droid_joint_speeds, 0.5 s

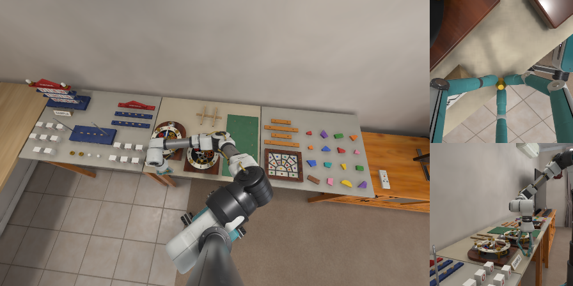R joints 44 19 -68 82 -133 87 82, 456 15 22, 0 0 -100, -89 45 0, 12, tips 0 -13 199, 10 6 199, -11 7 199. Torso joints 509. Base. Head -39 67. Camera 22 -41 1230, 30 -24 -92, -62 -78 0

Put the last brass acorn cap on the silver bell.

[0.07, 0.42, 0.13, 0.36, 0.22, 0.13, -0.07, 1.00, 0.000, 0.000, 0.000, 0.000, 0.000, 0.000, 0.000, -0.002, 0.000, 0.000, 0.000, 0.000, 0.000, 0.00, 0.00]
